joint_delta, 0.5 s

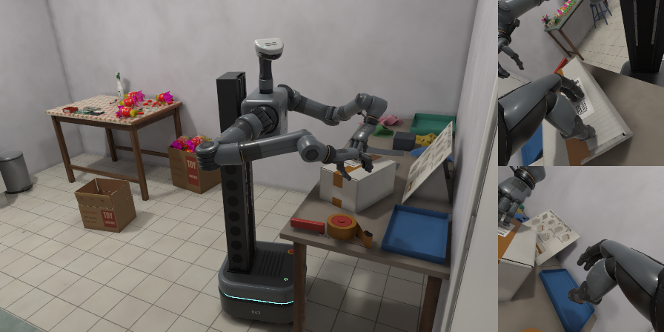R joints -51 67 51 139 98 -32 -13, 447 -369 244, 45 21 -87, 79 37 49, 52, tips 17 12 123, 27 81 125, 6 81 124, -16 81 121. L joints 56 30 -38 104 93 -100 -50, 470 -16 175, 6 8 -100, 60 80 10, 65, tips 17 -5 124, 27 -87 125, 6 -88 125, -16 -88 121. Torso joints 583. Base. Camera 382 -1630 820, -23 88 -40, 97 23 -5

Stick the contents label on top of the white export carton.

R500501498499499501500499t500500500i500500500m500499500r500499500 L526542492479540506472501t500500500i500498499m500500500r500500500 B500500500
